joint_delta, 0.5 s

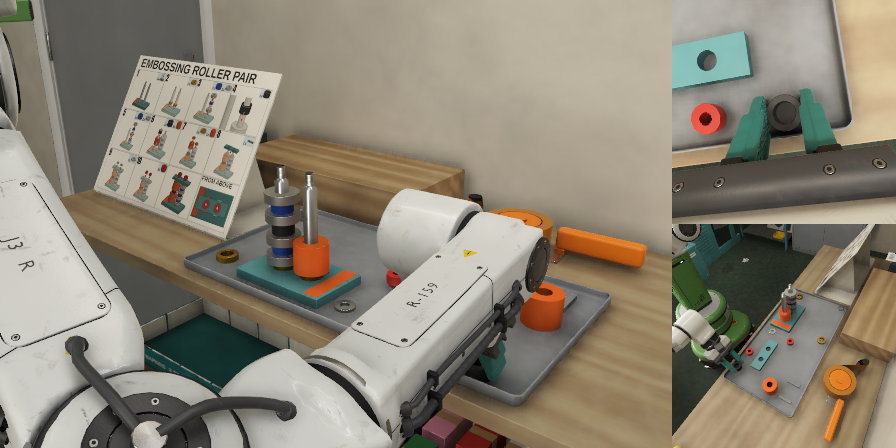R joints 96 65 -92 109 -116 63 2, 765 -215 26, 53 10 -84, 18 -98 0, 32. Torso joints 405. Camera 248 -585 432, 60 71 -37, 76 -64 0

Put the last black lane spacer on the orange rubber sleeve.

R473538531532568526467490
